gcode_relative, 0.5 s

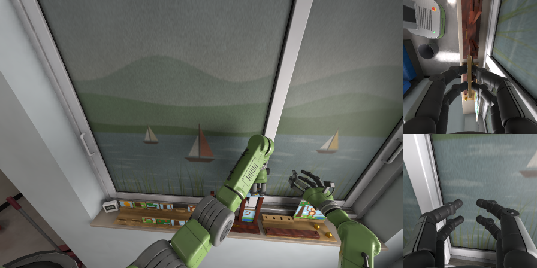R 701 -276 1263, 94 33 0, 33 -94 0, 25, tips 19 -21 146, 18 20 146, -18 20 146, -18 -20 147. L 621 -94 1195, 4 -10 -99, 98 20 2, 0, tips 18 7 146, 18 -9 146, -18 -8 146, -18 8 146. Base. Camera 123 24 1720, 86 25 -45, 28 -96 0

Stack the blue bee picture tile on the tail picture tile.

T1 G91 G1 X0.0 Y0.0 Z0.0 A0.0 B0.0 C0.0 S24.5
T2 G91 G1 X9.1 Y2.0 Z-2.3 A-0.4 B0.0 C-1.0 S0.0
